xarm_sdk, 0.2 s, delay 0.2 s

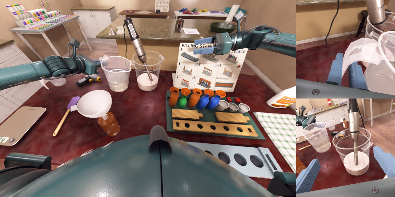R 607 -177 321, 23 94 -26, 97 -24 0, 100. L 575 289 232, 84 -37 -39, -46 -88 -14, 12. Base. Head 5 50. Camera 107 7 515, 64 6 -76, 9 -100 0
right.set_servo_cartesian([607.5, -177.3, 320.9, 179.9, -74.7, 76.3])
right.set_gripper_position(773)
left.set_servo_cartesian([574.8, 288.6, 231.7, -160.0, -65.2, -45.8])
left.set_gripper_position(95)
base.move(0.0, 0.0, 0.0)
head.move(5.0, 49.7)

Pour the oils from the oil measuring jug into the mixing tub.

right.set_servo_cartesian([606.8, -177.5, 321.1, 179.7, -74.7, 76.5])
left.set_servo_cartesian([583.5, 309.8, 277.0, -154.4, -64.8, -33.9])
left.set_gripper_position(0)
base.move(0.0, 0.2, 0.0)
